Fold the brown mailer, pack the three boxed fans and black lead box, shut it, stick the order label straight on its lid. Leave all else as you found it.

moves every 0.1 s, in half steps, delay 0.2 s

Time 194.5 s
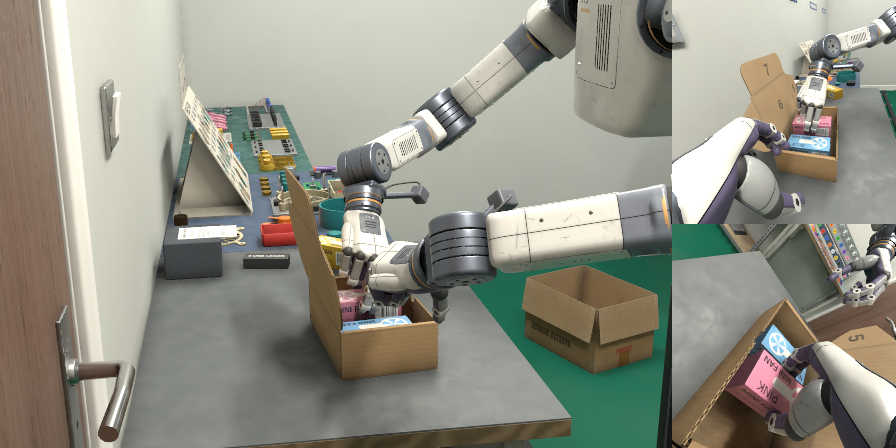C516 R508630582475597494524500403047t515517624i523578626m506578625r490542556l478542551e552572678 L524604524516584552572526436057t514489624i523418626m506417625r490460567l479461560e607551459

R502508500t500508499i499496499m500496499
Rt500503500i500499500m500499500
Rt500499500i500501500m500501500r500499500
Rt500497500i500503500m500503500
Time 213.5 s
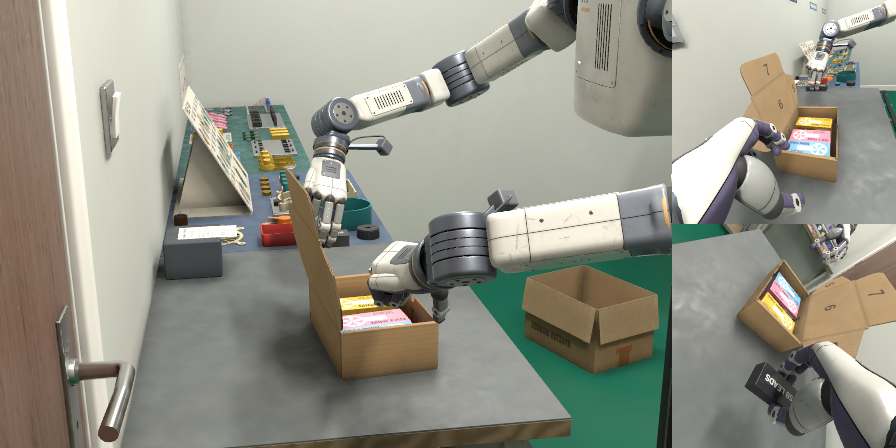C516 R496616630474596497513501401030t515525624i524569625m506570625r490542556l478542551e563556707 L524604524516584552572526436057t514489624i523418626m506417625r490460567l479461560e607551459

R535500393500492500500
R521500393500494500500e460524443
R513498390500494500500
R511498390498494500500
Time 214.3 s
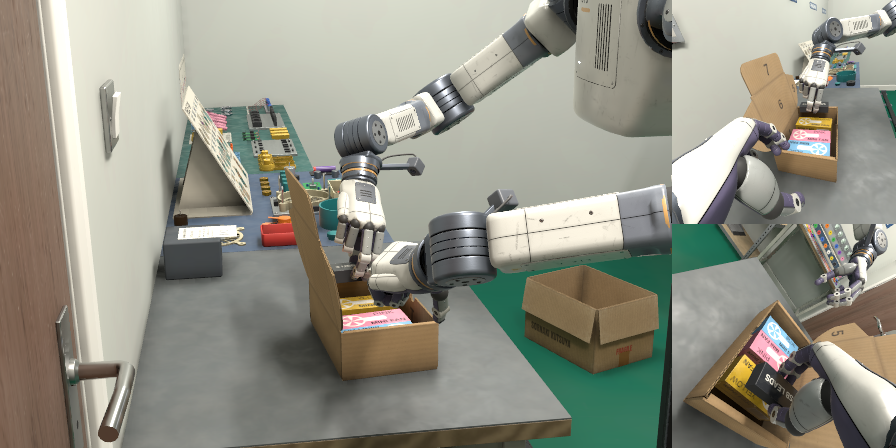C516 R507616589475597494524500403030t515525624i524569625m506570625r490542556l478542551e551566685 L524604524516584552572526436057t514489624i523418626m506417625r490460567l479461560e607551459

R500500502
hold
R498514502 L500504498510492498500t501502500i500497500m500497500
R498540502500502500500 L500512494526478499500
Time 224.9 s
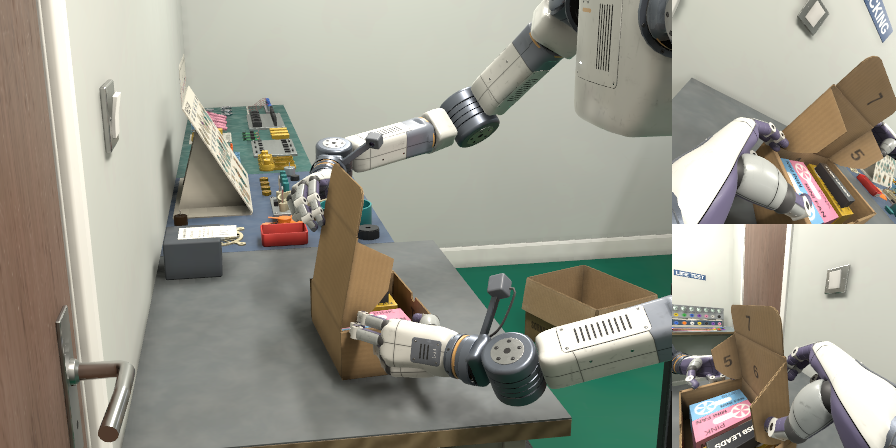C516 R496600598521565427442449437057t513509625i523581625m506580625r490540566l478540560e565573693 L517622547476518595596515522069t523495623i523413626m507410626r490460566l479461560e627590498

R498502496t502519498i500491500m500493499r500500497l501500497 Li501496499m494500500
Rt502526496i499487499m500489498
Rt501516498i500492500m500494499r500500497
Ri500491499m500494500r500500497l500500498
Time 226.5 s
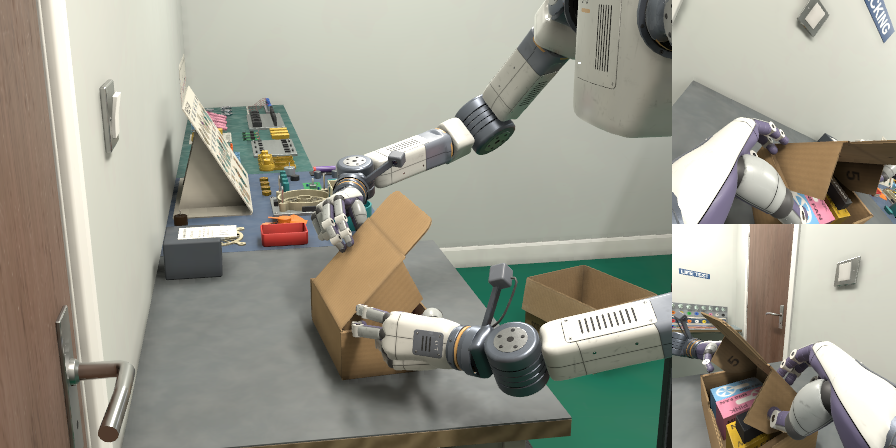C516 R506611600521565427442448437038t514521624i524575626m506574626r490541562l478540556e574577695 L518617545476520595597514521080t511505621i525408626m500412625r490460566l479461560e629588493

R516520502542488489500 L496480486490506500500t503490504
R516518498550484489500r500500501l500500501 L490482488480514497500t503492503m503500500
R512516498554482491500t500493500i500508500m500504499r500500502l500500502 L484484492466524495500t500496501
R510516498552484493500i500508500m500505499 L480486497456530495500t501498500
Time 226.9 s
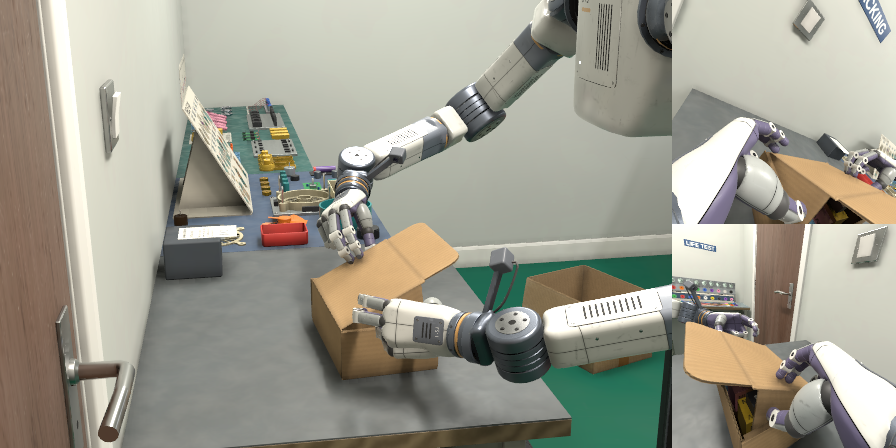C516 R510615602532581451446474420039t515521625i524573625m506577626r490541564l479539558e566568699 L517613542483529594598514514070t514496625i524411626m505412626r490460566l479461560e627583486

R504512498536490497500m500505499l500500501 L486492498466522495500e436436432
L496498498486510498500e471468469
L502500500
hold
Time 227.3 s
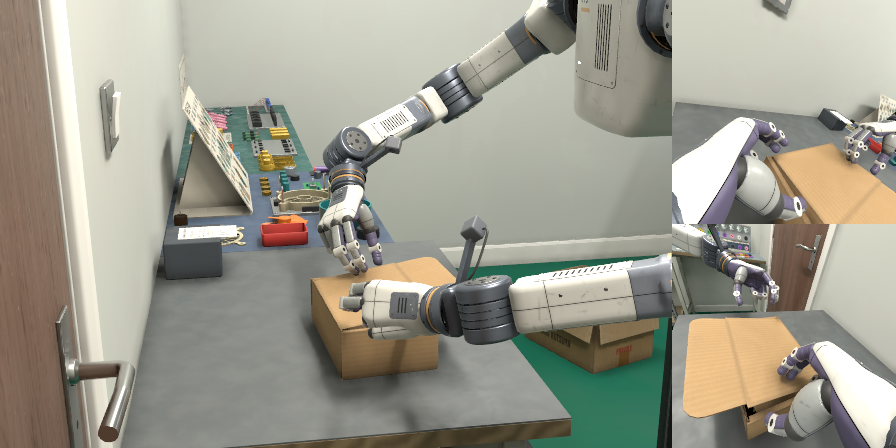C516 R511617602536589471451492413052t515514625i524580625m507581624r490541566l479539560e557561698 L515612541495547588599513498068t514495625i524411626m506412626r490460566l479461560e615572472

hold
R498502498502500500500m499500501 L496500500496504500500
R500510498512496500500m499500501 L488492502472520497500e455470479
R500518496522492501500m499500501 L478486503444540494500e415446468
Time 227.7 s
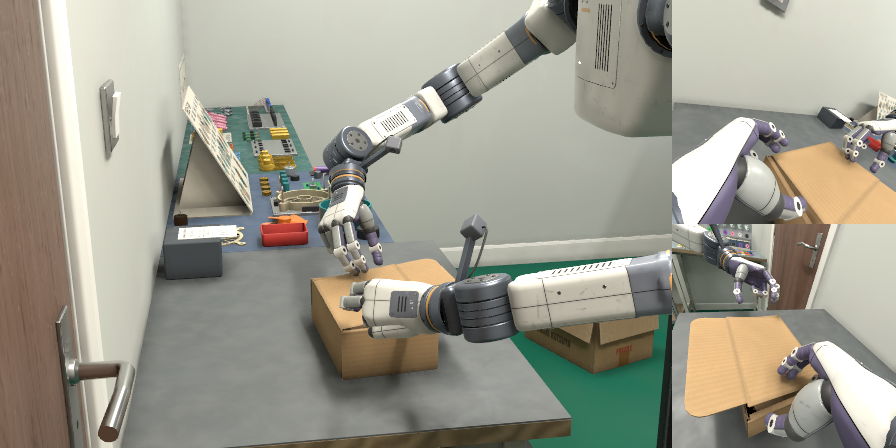C516 R511617602536589472451492413052t515514625i524580625m507582625r490541566l479539560e557561698 L515612542496547588599513497068t514495625i524411626m506412626r490460566l479461560e615571472

R500522494524492501500 L472486501438540492500e407444473
R498516496m500499501 L482496498460522495500
R502516502506498498500
hold
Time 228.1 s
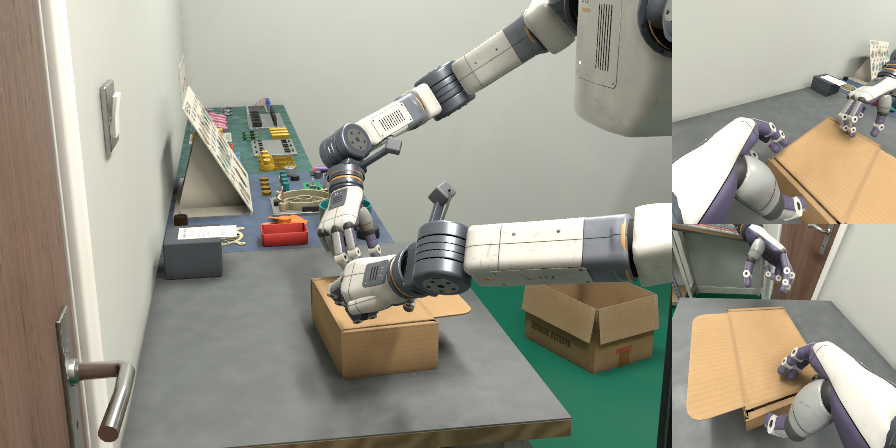C516 R510619602535592484455502411051t515514625i524580625m507579624r490541566l479539560e552559695 L512611541517574565596503472068t514495625i524411626m506412626r490460566l479461560e600562467

Rm498502503
Rm498502503
hold
Rm498503503 L496502500
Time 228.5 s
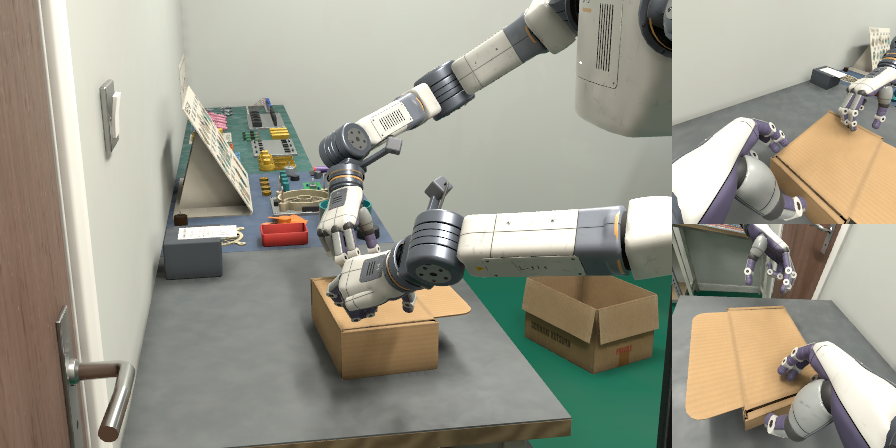C516 R510619602535592484455501411051t515514625i524580625m507579624r490541566l479539560e552560695 L512611541516574565596504471068t514495625i524411626m506412626r490460566l479461560e600562467

Rm498504503
L496502500
Rm498504503 L496502500
hold
Rm498505503
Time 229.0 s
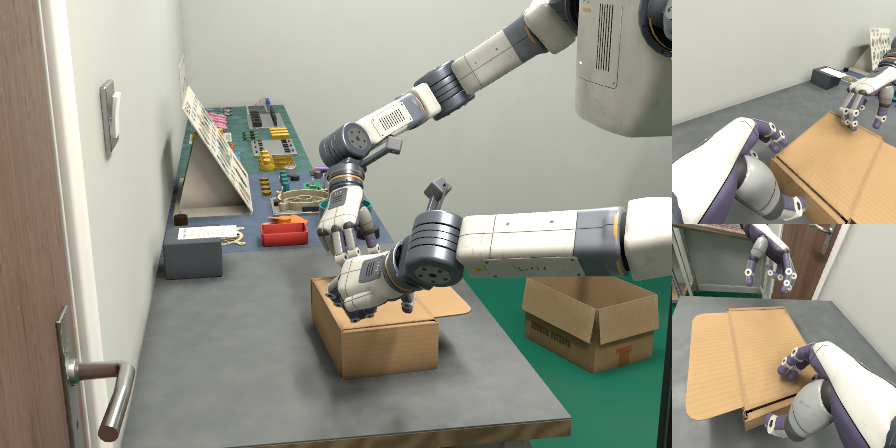C516 R510619602535592484455501411051t515514625i524580625m506579625r490541566l479539560e552560695 L512611541516574565596504471068t514495625i524411626m506412626r490460566l479461560e600562467

L496502502500500498500t501502500i500499500m500498500
Rm498506503 L487504528488496490500
L472508557475488479500
L462508579463482473500t500503500i500498500m500498500
L453512593455476469500
Rm498507503 L447512603451472467500t500503500i500497500m500497500
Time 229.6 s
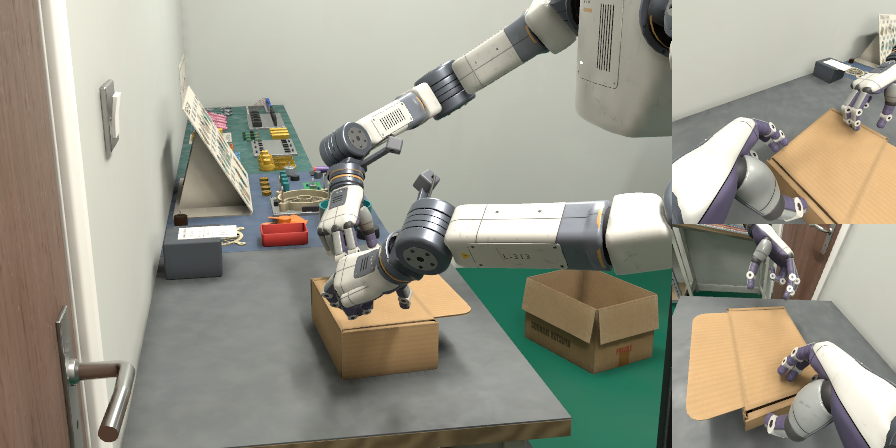C516 R511618602535592484455501411051t515514625i524580625m506579625r490541566l479539560e552559695 L509612548521579557597492476071t515496625i524410626m506410626r490460566l479461560e589562471

L447516601451472469500
L459522593455476473500
Rm498507503 L488536570470484485500
R504516504504498498500m498508503 L511546540488494502500
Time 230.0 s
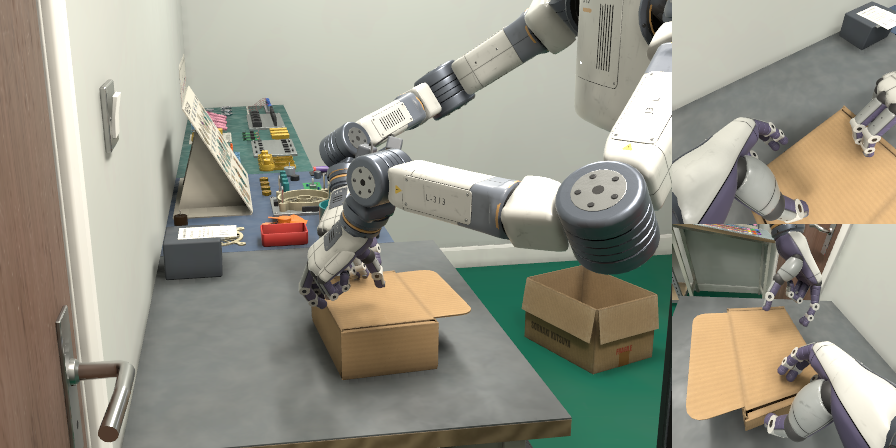C516 R511618602535592484455501411051t515514625i524580625m506579625r490541566l479539560e552559695 L500615567532589534594466501077t515499625i524407626m506407626r490460566l479461560e564566494

R506502506506490504500 L520542515495500520500
R514484506506478512500t500499500i500501500m498508503 L514524504499500530500
R536466501501460522500 L508512500499500522500
R562454494497446532500t500497500i500503500m501502499 L504504502500500510500i500501499
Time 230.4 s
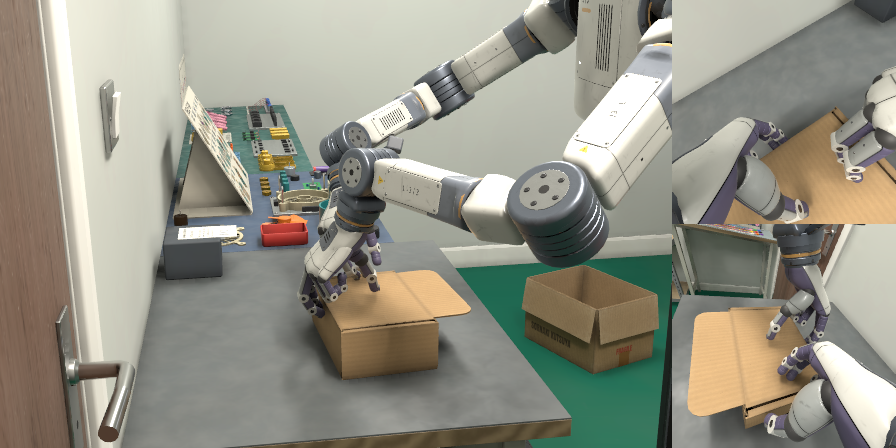C516 R511618603533593486459501409054t515514625i524580625m505584627r490541566l479539560e552558696 L502623575526593526595471509078t515499625i524406626m506407626r490460566l479461560e566570498

R589462482493440536500m502497498
R605480471489438538500t501496500i500503500m502497497
R603496461487438536500
R589504452485438536500t500498500i500502500m500500499e500514488 Lt501498500
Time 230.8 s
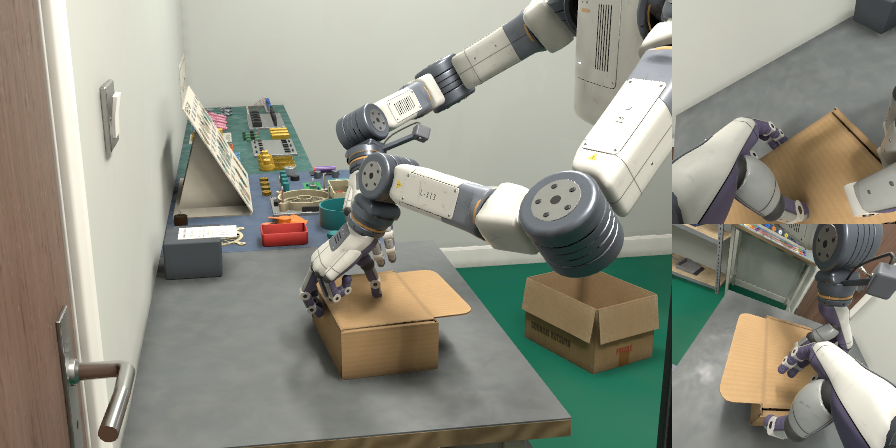C516 R528610600511599492502492400059t515511625i524583625m506585626r490541566l479539560e555557700 L502623575519595526597478509079t515500624i524407625m506407626r490460566l479461560e567571497

R572516442483436536500
R554526437483438536500t500499500
R540538445485446532500
R527546457487460524500
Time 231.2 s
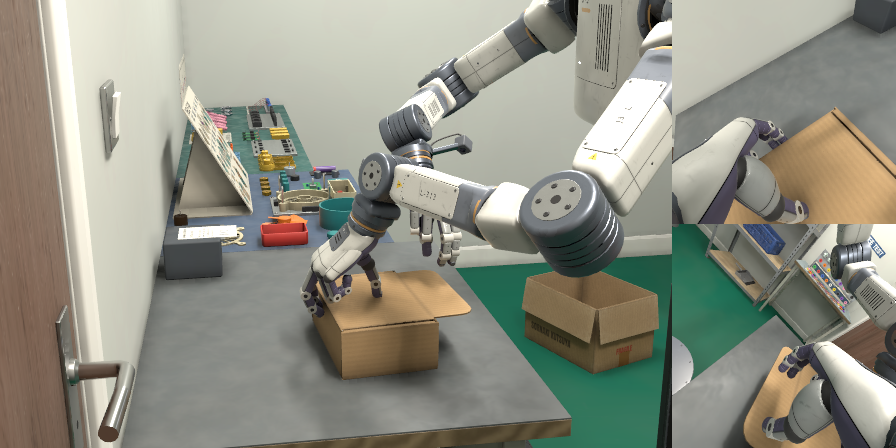C516 R541612590493598484542488410061t515509625i524585625m506585625r490541566l479539560e554561695 L502623575519595526597478509079t515500624i524407625m506407626r490460566l479461560e567571497

R515556476492478512500
R504560492 L504508500500500500500
R496560500500498500500 L502506500500500496500
R492556500t502503500 L500506500500500492500t501497501
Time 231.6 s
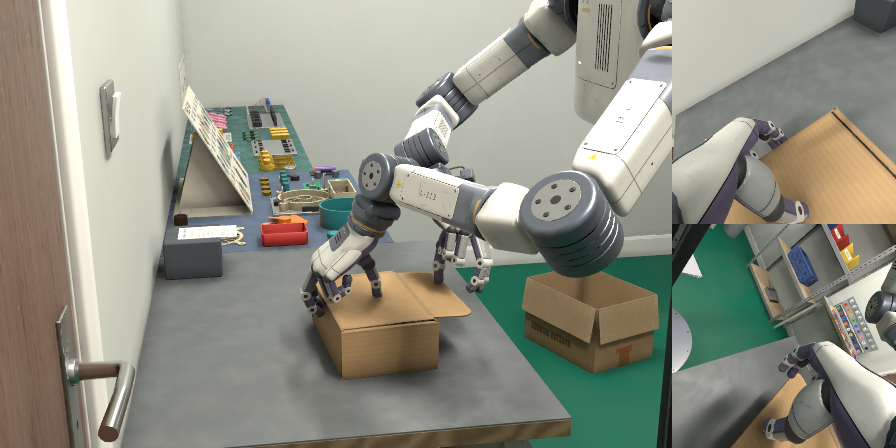C516 R546622582484595474564490424064t514506624i524585625m506585625r490541566l479539560e554567689 L502623575519595526597478509079t515500624i524407625m506407626r490460566l479461560e567571497

R488550500 L496504500502500484500i500500501
R484536500 L492498500503500474500
R482514500 L484492498503500458500
R478490497498502500500t499497500 L478486497506500444500t500501500
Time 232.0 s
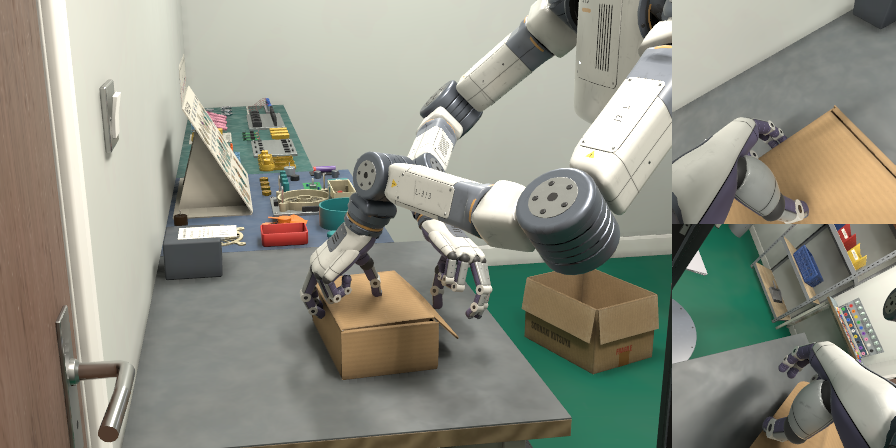C516 R545632582484595474565490424059t517511624i524585625m506585625r490541566l479539560e556570687 L502623575530592527594467509077t515498625i524405625m506406625r490460566l479461560e564570499

R472468495496508500500t497496500 L478486499506500444500t499502500i500502500m501501500
R468456493492514500500t494497500i500499500m500499500 L482488502505500450500
R466450493488522502500t491496500 L488490502505500460500
R466452497484526504500t492499500m500500501 L492494502503502470500i500504501m500504500
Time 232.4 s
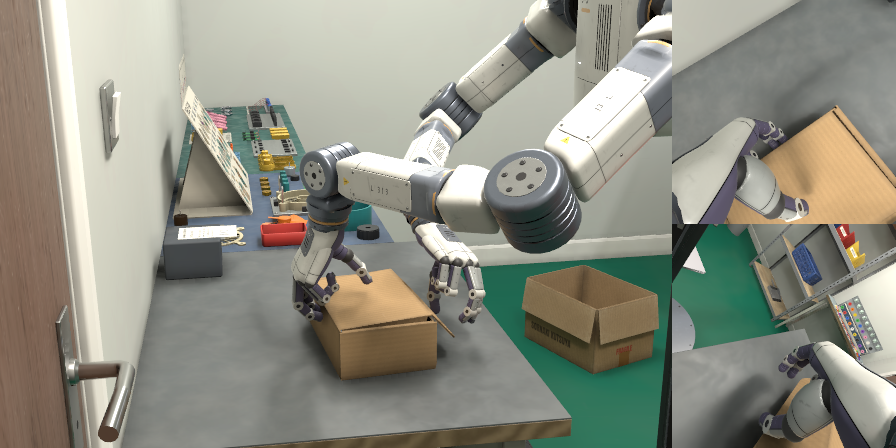C516 R541628581483595472561488422059t522511624i524585625m506585625r490541566l479539560e555569687 L498619574561574530576435507080t515499625i524404625m506404625r490460566l479461560e553564510

R468458499482532506500t494506500i499497500m500497500l500500499e519492533 L498496502502502482500i500505501m500505500
R470464501480538507500t497514499i499493500m500493499r500500497l500500497 L502498502502500490500m500506500
R472472499478548511500t498524495i499487499m500488497 L504500502500500496500i499506500m500507500
R476478499478556513500t498526493i499485498m500486497l501501497 L504500502500500500500m500507500
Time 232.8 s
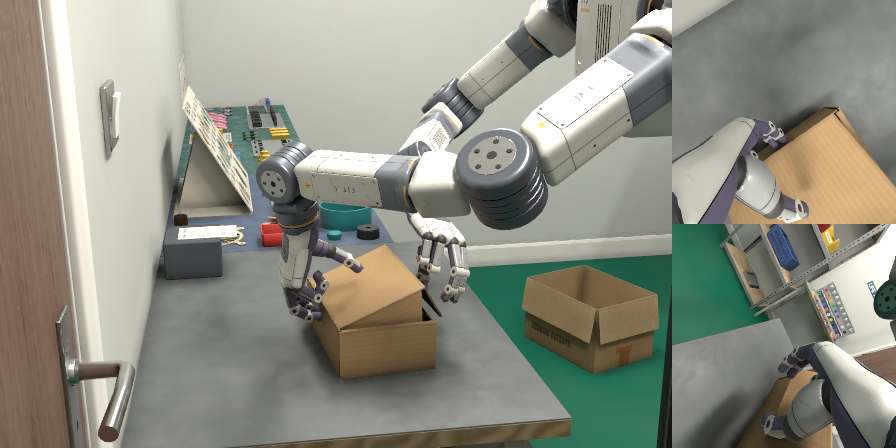C516 R535620580476591467547481414054t519514625i524583625m506583625r490541566l479539559e559568693 L497618574571564531565425506081t515500625i524405626m506403625r490460566l479461560e549561516

R482480498478558515500t495491501i501500500m500500501r500500502l500500502e616576499 L504500502500500504500m500507500
R482484500480556515500t496479503m500504502l500499502 L504500500500500504500
R484492502488538512500t498480504m499507503 Li500503500
R490498504496516506500m499505502r500500501l500500501 Lm500507500
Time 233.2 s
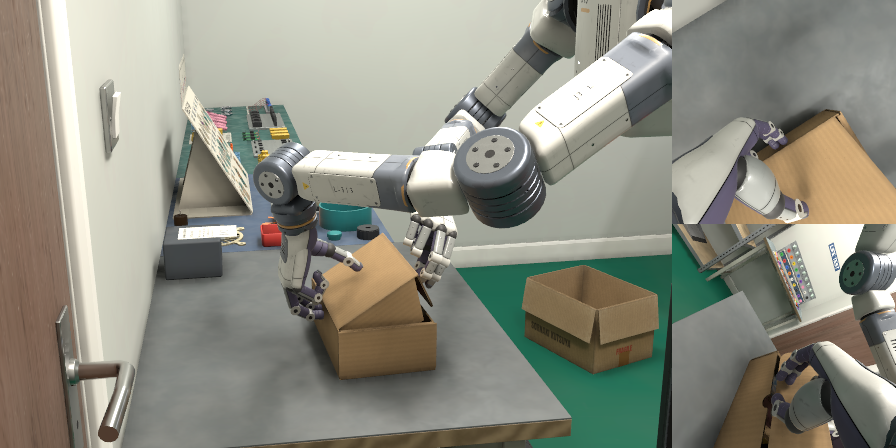C516 R530615580455583466514469406030t516528623i523573625m507574624r491541564l479539558e580581694 L497618574570564531566425506078t515500625i523408625m507405625r490460566l479461560e550561516

Rt501500500
R496502500m499502501
Rt500501500 Li500501501
Lm499506500
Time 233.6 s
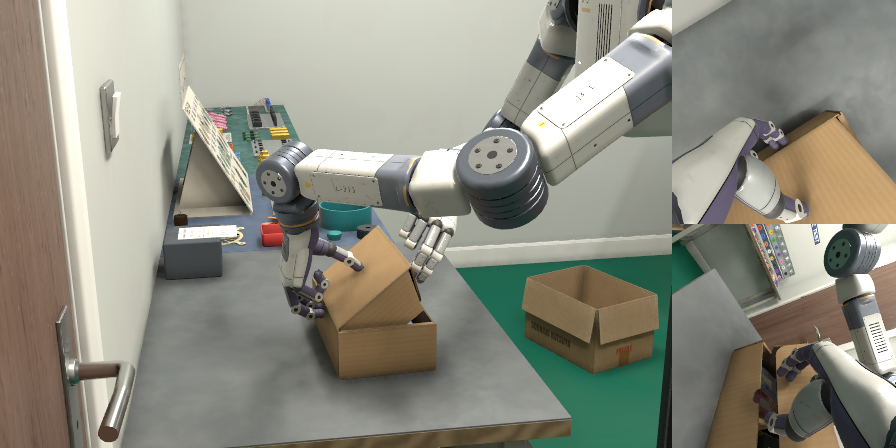C516 R529614580449580469504466406048t515515624i524577625m507579626r491541566l478539559e585584692 L497618574570564531566425506077t515500625i523409625m507407625r490460566l479461560e550561516

R498502500 L504502500500502502500
R502510498500502500500m499500500 L506504502498504510500t500501500m499504500
R504518498502506500500 L508504502498504516500t500496500i500502500m500504500r500500499l500500499
R508522496502506500500 L510506504499506520500t500494500i500503500r500500497l500500497e515506470
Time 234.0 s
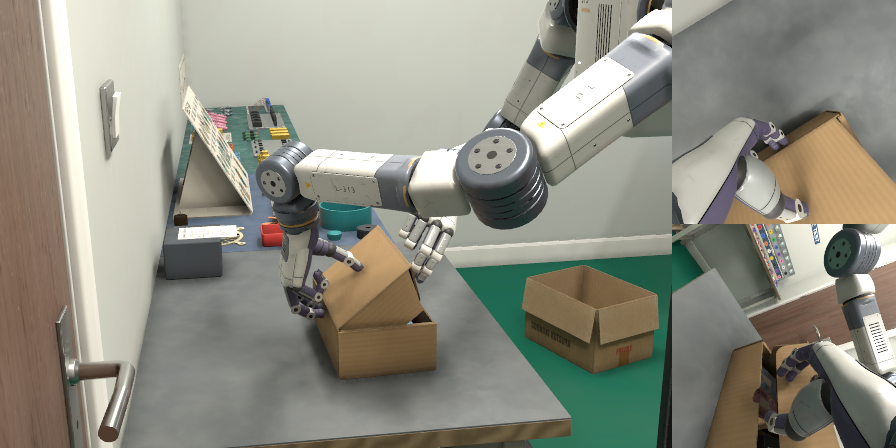C516 R529615580448580469503465406047t515516624i524577625m506579626r491541566l478539559e586584692 L497618575569566530568427505077t515500625i523409626m506408625r490460566l479461560e550562515

R508520496502506502500 L510506502499506522500
R508514498m499500500 L510508502497504526500t500494501i500503500m500503500r500500497l501500497
R508508500 L512510502497502528500t500493501i500504500m500504500r500500497l501499498
R516508502 L514512502499500532500t499495500i500503500m500503500r500500497l501499498
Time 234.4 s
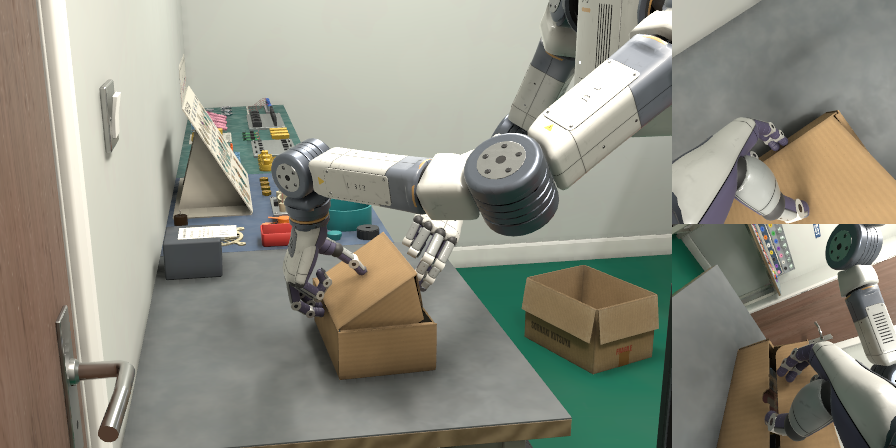C516 R531619580447580472499466406046t515516624i524577625m506578625r491541566l478539559e591587690 L498619575559576527578438504075t516499625i523409626m506409625r490460563l479461557e553563509

R520504509 L516516500499500538500t499497500i500502500m500501500r500499498l500499498
R521488525 L518516500499500540500t499498500i500501500l500500499
R515472542496502498500m501500500 L516514500499500538500t499500500m500499500r499499501l500500501
R492468556486512496500 L514512500499500530500i500499500l500501502
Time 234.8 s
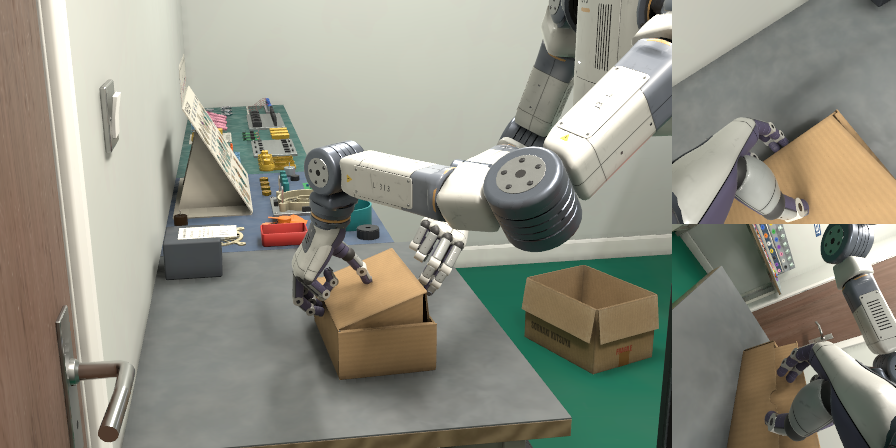C516 R534619582446580472499466406047t515516624i524577625m505578625r491541566l478539559e595586692 L500621575539588526591459505072t516497625i523411626m506411625r490459560l479460554e560567501

R466470561476522493500 L512512502499502522500t499500500i500501500r500500502
R454476561470526491500 L508510500500502518500r500500502l500501502
R446480567470528491500 L508506500500500516500i500501500r500500502
R434484586470528493500 L506492500t499501500
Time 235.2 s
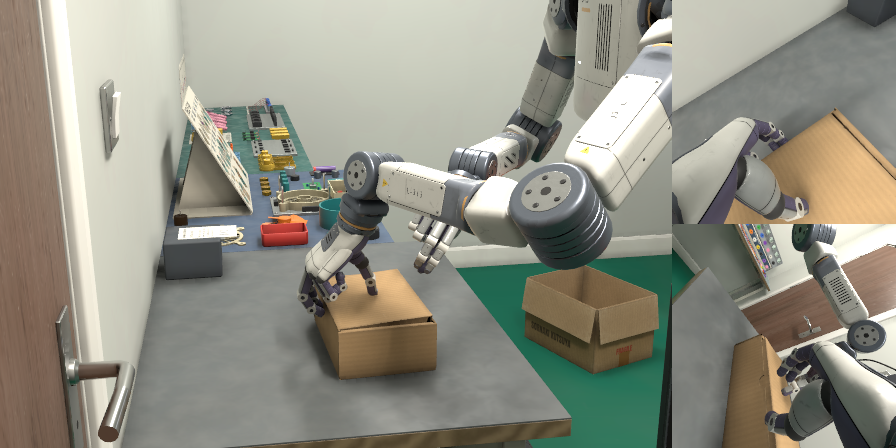C516 R530612594446578467486453413047t515516624i524577625m506578625r491541566l478539559e600581701 L501623575524594525597474504072t516497625i523410625m506410625r490459562l478461557e565569498

R421488604472528495500 L504480500500500500500r500500501l501500501
R413492614474530497500 L500468502500500496500r500500501
R411494618474530497500 L498464500500500494500t500502499i500497500m500497500r500500502l500500502
R413496616474530497500 L498468496500502494500i501497500
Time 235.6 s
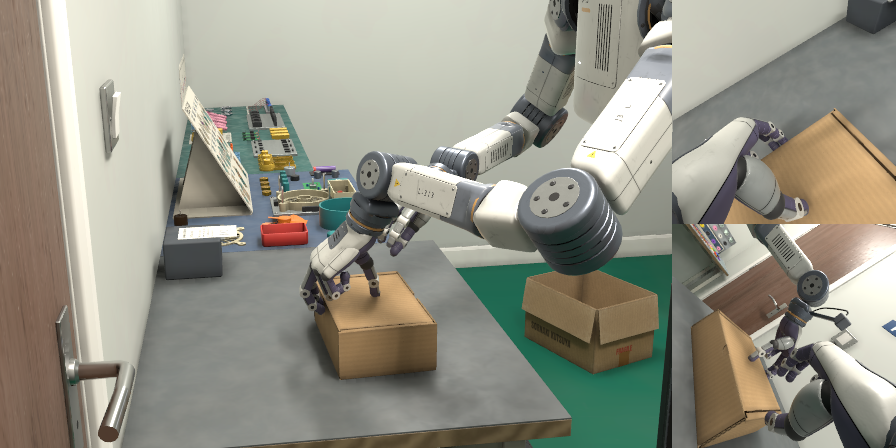C516 R514609614443573463467438429047t515516624i524577625m507578625r491541566l478539559e602573709 L501620575522594525597476505074t515498625i523409625m506409625r490459564l479461558e565569497

R415498610476528499500t500501500m500499500 L500472490500504494500t500501500i501500500m500501500l500500501
R434502582482524502500t500506499i499498500m500497499r500500499 L502480488500514500500t500495501i500505500m500505500e493480482
R452506559490520502500t500501500i499500500m500499500r500500501 L500482486498526506500t500494500
R465510543494518502500t501508499i500496500m500496499r500500499 L502488482496532508500t500496500i500504500
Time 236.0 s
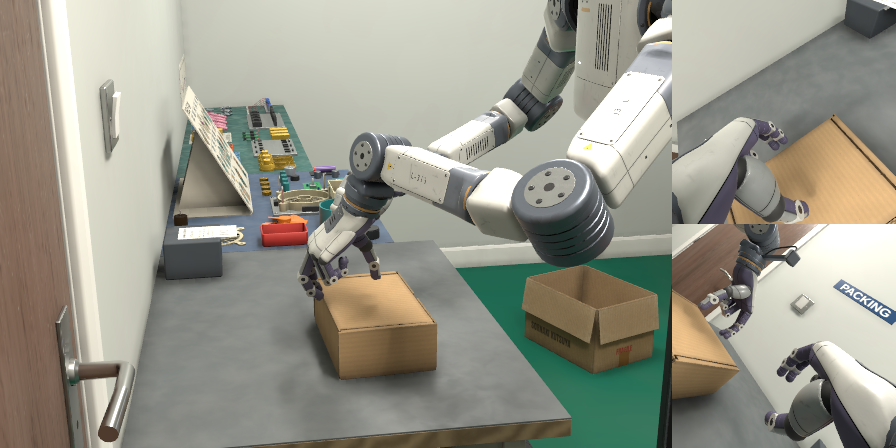C516 R499608634437568462456428446046t515516624i524577625m506578625r491541566l478539559e600568714 L502614574526593525596473503076t515500624i524408625m506408625r490459565l478461559e563566495

R467510539494518504500t500499500i501500500m500500501r500500501 L505488478498534510500t500497500i500505500m500504500
R467512539494518504500t501508499i500496500m500496499r500500499l501500499 L507492478498534510500t500499500i500501500m500501500
R467514539494518504500t500498500i500501500m500501500r500500501l501500500 L505494478498534510500t500491500i500504500m500504500r500500499l500500499
R465514539494518502500t500507499i499496500m500496499r500500499 L505494478496534510500t500496500i500505500m500505500r500500501l501500500
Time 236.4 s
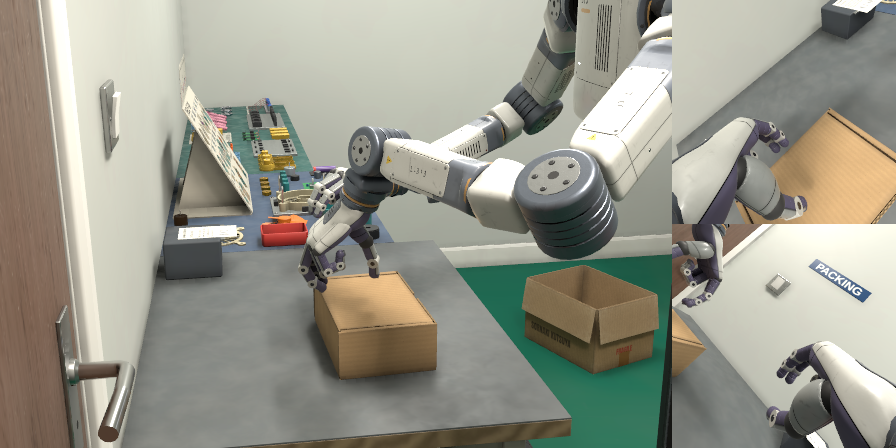C516 R490610644430564467451424457038t515522624i524575625m506575625r491541566l479539559e602572710 L502611569524596516596480478064t515494625i524415625m506414625r490459565l478461559e564562489

R465512539492516502500t499499501i500497501m500497501r500500501l500500501 L505494476496536510500t500496500
R465510541494516504500t500507499i500496499m500496499r499500499l500500499 L505492476498536510500t500497500i500505500m500505500
R467510541494518504500t500499501i500497500m500497501r499500501l500500501 L505492476498534510500i500505500m500505500
R467512539494518504500t500507499i500496499m500497499r500500499l500500499 L507494476498534510500t500496500i500505500m500505500
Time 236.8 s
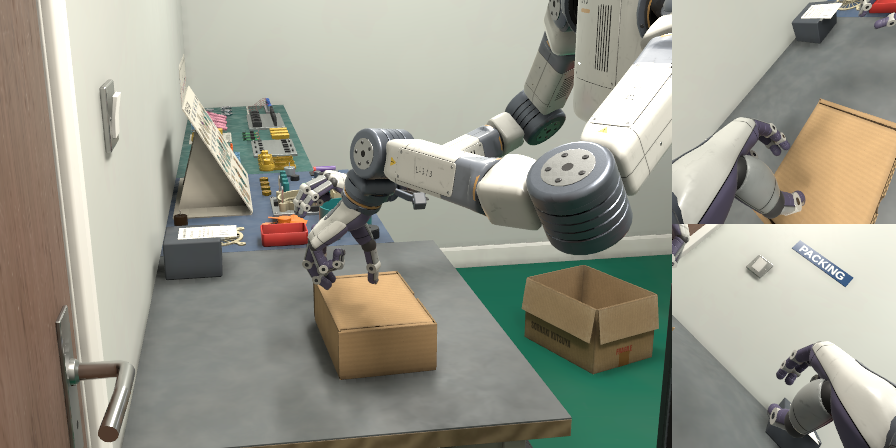C516 R483613653426561472447421467031t515525624i523571625m506571625r490541566l479539559e601576706 L503610564520598508588486456054t515488625i524420625m506419625r490459566l479461559e566559484

R467512539494516504500t500499501i500498501m500498501r500500501l500500501e487514480 L507494476496534510500t500496500i500505500m500505500
R465512541494516502500t500507499i500497500m500497499r500500499l500500499e483512482 L505494478496534510500t500496500i500505500m500505500
R465510541492518502500t500497501i500501501m500501501r500500501l500500501e485514480 L505492476498534510500t500490500i500505500m500505500
R465512539492518504500t500506499i500497499m500497499r500500499l500500499e485518476 L507494476498534510500t500496500i500505500m500505500
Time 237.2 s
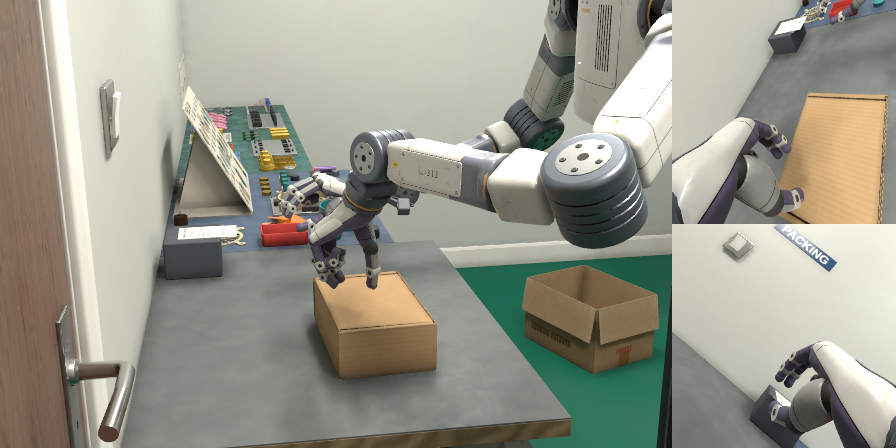C516 R476614660422558478446419476025t515528624i523568625m506568625r490540566l479539559e599579702 L504609560515599502578490438044t515484625i524425625m506425625r490459566l479461559e568555479

R465510537494516504500t500497501i501500500m500500501r500500501l500500501e481518473 L507494476498534510500t500494500i500505500m500505500
R465512537494516502500t500505499i500496499m500497499r500500499l500500499e479518471 L507494476496534510500t499495500i500505500m500505500
R459516533494516502500t500498500i500501500m500501500r500500501l501500501e471516471 L505496474496532508500i500505500m500505500
R439530520496512502500t500506498i499498499m500497499r500500499l501500499 L507504470498524506500i500502500m500501500
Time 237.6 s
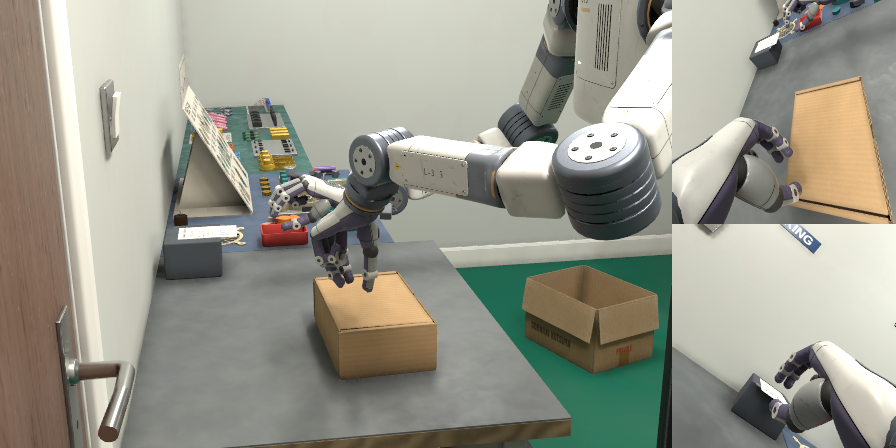C516 R469617669419556484446417487021t515530624i524566625m506567625r490540566l478539559e595583697 L505608555507600497561493421031t516477625i524432625m506431625r490459566l479461559e570552475

R428538508t500498501i500501501m500501501r500500501l500500501 L505510466500512504500t501489497i499506498m500505498r500500498l500500499
R450526501500502500500t500504500i500498500m500498500r500500499l500500499 L503508476t500498500i500501500m500501500r500501500l499500500
R482510501500502500500t501508498i500495499m500496499r500500497l500500498 Lt501493498i500503499m500503499r500500499l500500499
Rt500497500i500499500m500499500r500500501l501500500 Lt501491497i500504499m500504499r500500497l500500497
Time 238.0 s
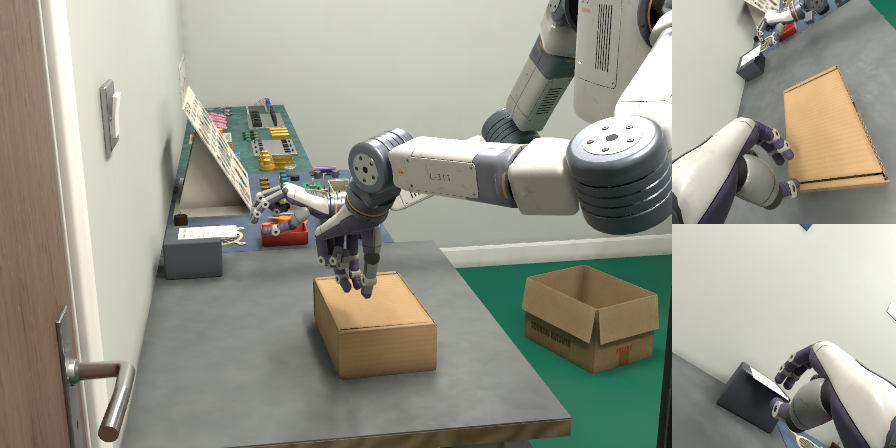C516 R456623672417555488446416492019t515532624i523565625m506566625r490540566l479539559e582583692 L506609548502600495550495413016t515468623i523438624m506436624r490460565l479461559e573551472

Rm500501501l500500501 Lt500503501i500498501m500499501r500500501l501500501
Rt499492502i500503501r500500502 Lt499506502
Lr500500502l500500502
Li500499500
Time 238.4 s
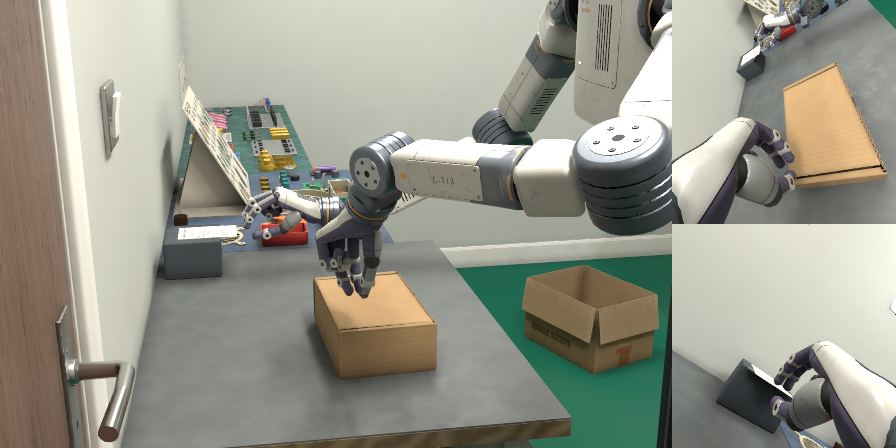C516 R456623673417554489446416493020t515530624i523564625m506565625r490540566l478539559e582583691 L506608548503600495550495414017t515468624i523436625m506436625r490460566l479461559e574551472

L502500498
hold
hold
hold
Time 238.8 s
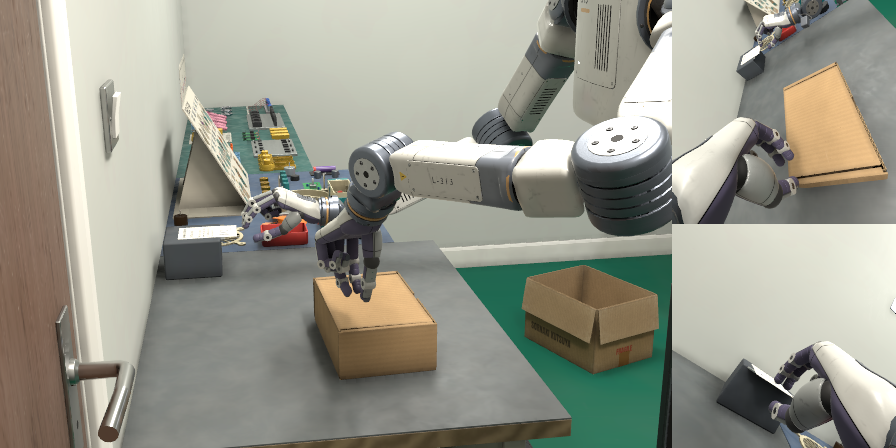C516 R456623673417554489446416493021t515529625i523565625m506565625r490540566l478539559e582584691 L506609548503600495550495414020t515471625i523436625m506435626r490460566l478461560e574550472

R496500498t500501500i500499500m500499500
R482498496
R464496493500502500500t500502500
R454496493i500499500m500499500
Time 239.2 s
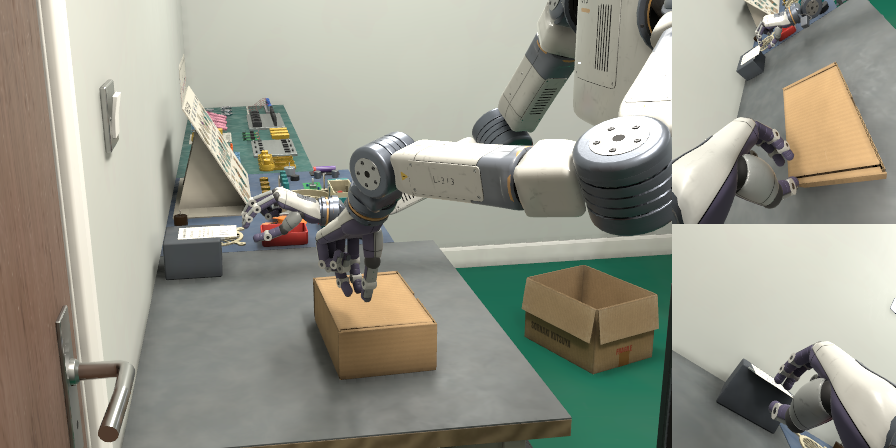C516 R455623672417555489446416493021t515529625i523565625m506565625r490540566l478539559e581583690 L506609548503600495550495414021t515471625i523436625m506435626r490460566l478461560e574550472

R456500493
R472500495
hold
hold
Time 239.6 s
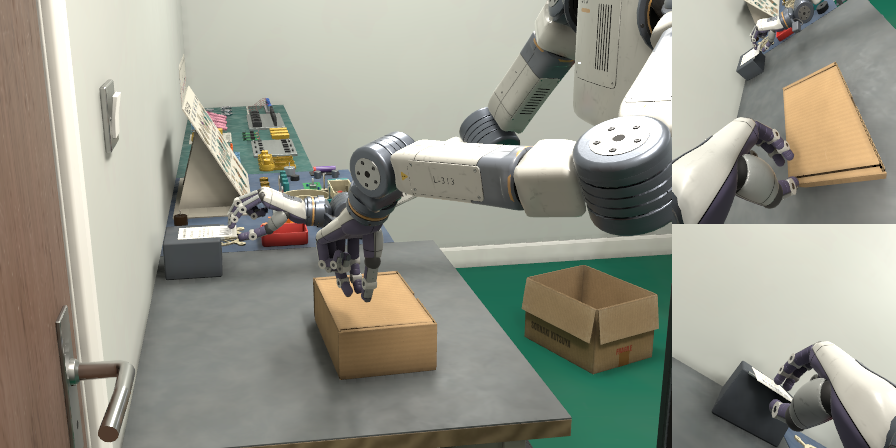C516 R447623671417554489446416493018t515531625i523563625m506563625r490540566l478539559e572582686 L506609548503600495550495414021t515471625i523436625m506435626r490460566l478461560e574550472

Rt500501500i500499500m500499500
Rt500505499i500498500m500497499r500500499
Rt500503500i500497500m500497500r499500500
Rt500504499m500498499r500500499
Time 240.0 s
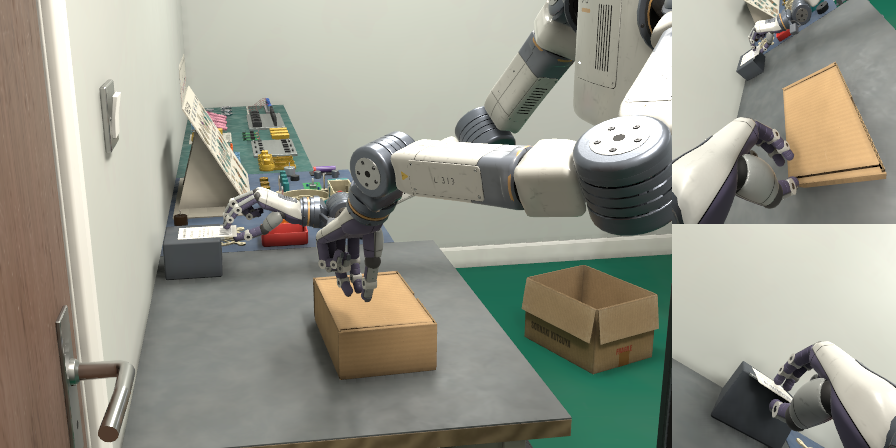C516 R447623671417555490446416493016t515532624i523562625m506562625r490540566l478539559e572582686 L506609548503600495550495414021t515471625i523436625m506435626r490460566l478461560e574550472

Rt500503500i500496500m500496500r500500501
Rt500503499i500498499m500499499r501500500
Rt500501501i500497500m500498501
Rt500502500m500499500
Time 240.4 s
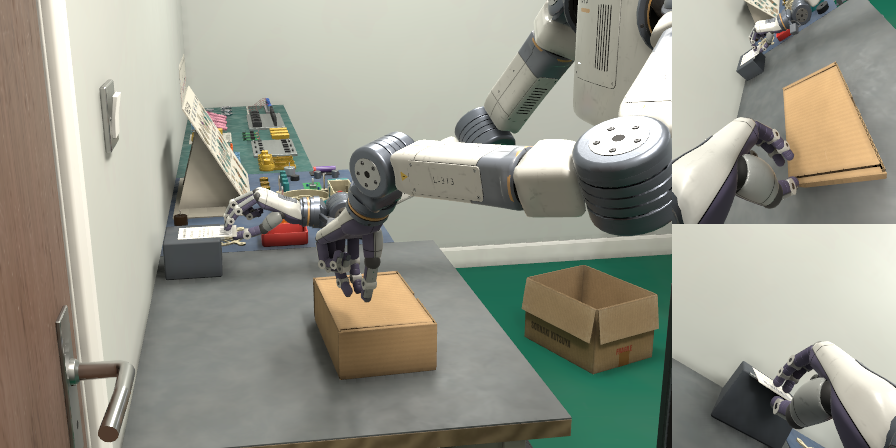C516 R447623671417555490446416493008t515536624i523559625m506559625r490540566l478539559e572582686 L506609548503600495550495414021t515471625i523436625m506435626r490460566l478461560e574550472

Rt500500501m500499501
Rm500499500r499500500
Rt500504500i500495500m500495500
Rt500505500
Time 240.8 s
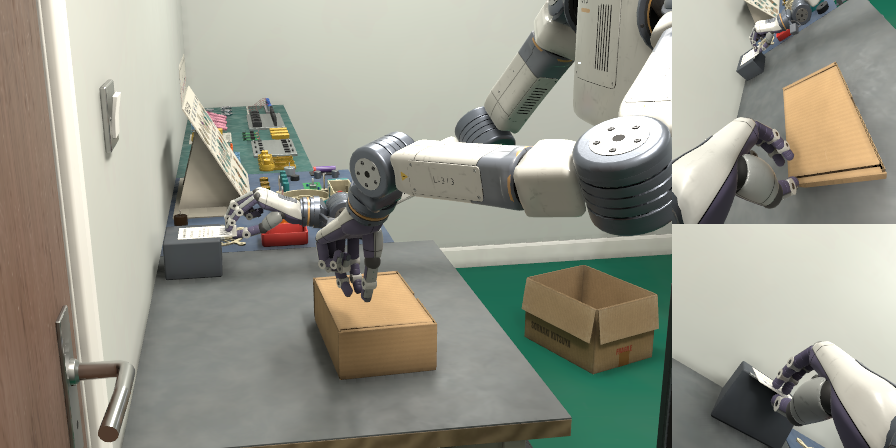C516 R447623671417555490446416493006t515537625i523557625m506558625r490540566l478539559e572582686 L506609548503600495550495414021t515471625i523436625m506435626r490460566l478461560e574550472

Rt500506500i500494500m500495500
Rt500505498i500498499m500498499
Rt501509496i499496497m499497497r500500498l501500498
Rt501513495i498495497m499495496r500500497
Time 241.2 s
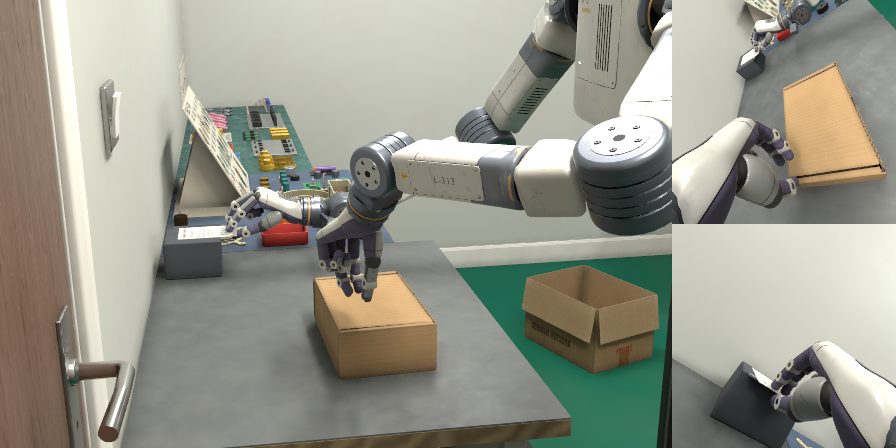C516 R447622671417554490446416493002t515537626i524554627m507555626r490540566l478539559e573582686 L506609548503600495550495414021t515471625i523436625m506435626r490460566l478461560e574550472

Rl501501497
Rt501509497i499494498r500500497
Ri499493497m500493497r500500497l501500498
Rl500500498
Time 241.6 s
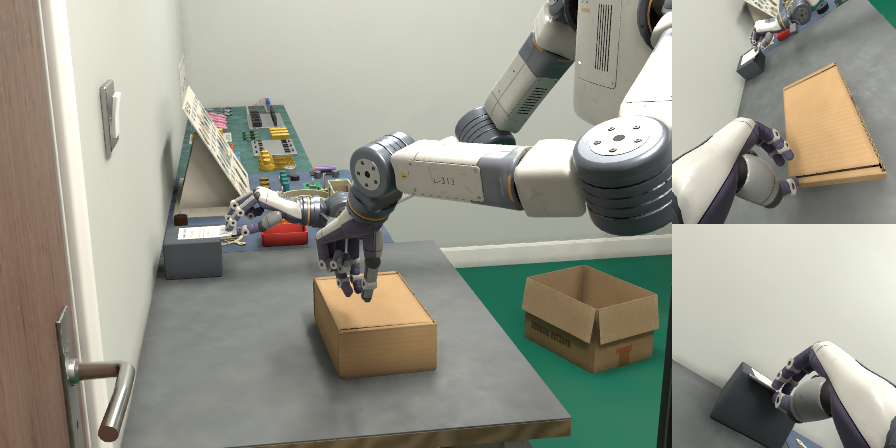C516 R447622671417554490446416493000t515542624i523555626m506556625r490540563l479540557e572582686 L506609548503600495550495414021t515471625i523436625m506435626r490460566l478461560e574550472

Rr500500497l500500498
Ri498494498l500500498
R504490500
R510464502r500501498l500501498
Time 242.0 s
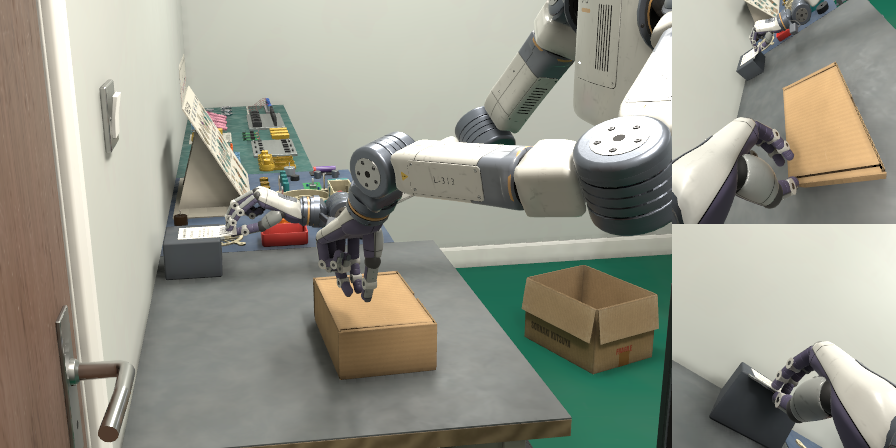C516 R447622671417554490446416494000t515541624i524555625m507555625r490540560l479540554e572582686 L506609548503600495550495414021t515471625i523436625m506435626r490460566l478461560e574550472

R516438502
R522420503
R524416499m499496498r500501498l500501499
R526418497
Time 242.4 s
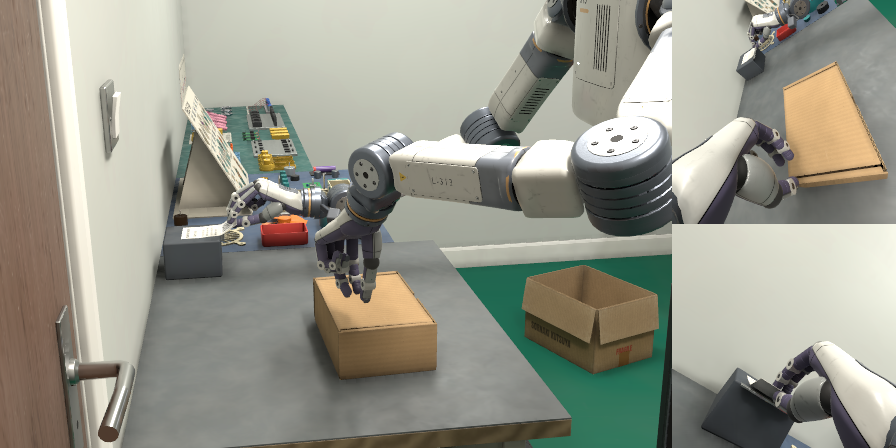C516 R448614671417555490446416494000t515542623i523553625m506553624r490541558l478541552e579583690 L506609548503600495550495414021t515471625i523436625m506435626r490460566l478461560e574550472

R539434475
R562458442500498504500r500502499
R582480414500498506500
R591488400500498508500
